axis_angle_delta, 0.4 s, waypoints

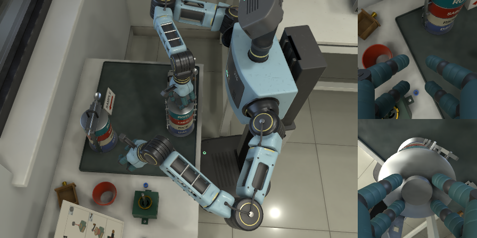R 310 -5 204, 2 2 -100, 55 -84 0, 33, tips 19 -24 131, 19 24 131, -19 24 131, -19 -24 131. L 521 213 236, 45 -36 -82, -62 -79 0, 18, tips 18 17 131, 19 -17 131, -19 -17 131, -19 17 131. Base. Camera 422 682 1260, -8 -50 -87, -99 15 0

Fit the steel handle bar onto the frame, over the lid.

right position: -0.1 -0.1 1.7; gripper: 3.0; thumb: 0.0 0.1 0.0; index: 0.0 0.0 0.0; middle: 0.0 0.0 0.0; ring: 0.0 0.1 0.0
left position: 0.0 0.0 0.0; rotation: 0.26 0.96 0.07 0.3; gripper: 1.8; index: 0.0 -0.1 0.0; middle: 0.0 0.0 0.0; ring: 0.0 0.0 0.0
base: 0.0 0.0 0.0
